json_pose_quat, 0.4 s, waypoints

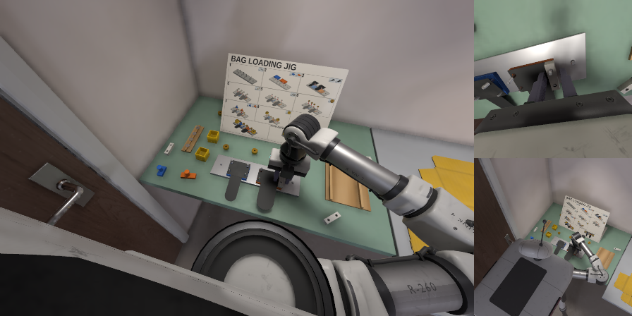R 564 -45 858, 0 0 -100, -2 -100 0, 28. Base. Camera 241 20 1375, 57 16 -81, 27 -96 0
{"arm": {"position": [0.564, -0.045, 0.858], "rotation": [0.001, -1.000, 0.010, 0.002], "gripper": 0.028}, "base": [0.000, 0.000, 0.000]}

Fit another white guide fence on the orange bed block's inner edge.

{"arm": {"position": [0.563, -0.047, 0.883], "rotation": [0.001, -1.000, 0.014, 0.001]}}
